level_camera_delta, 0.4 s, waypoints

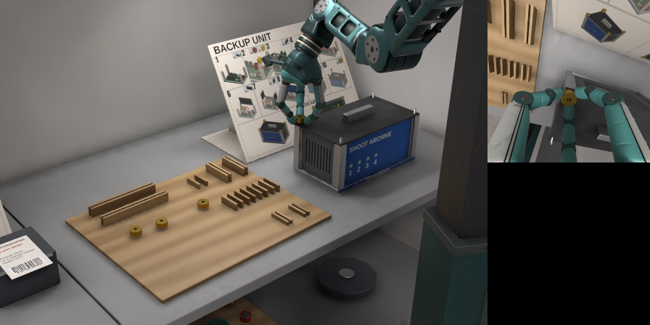R 126 673 1518, 0 100 0, 89 0 45, 22, tips 0 -19 151, 17 10 151, -17 10 151. Base. Camera 816, 0 46 89, 100 1 0

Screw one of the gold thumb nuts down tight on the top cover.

R500499501500534500482t500514493i481489489m519489489 B500500500
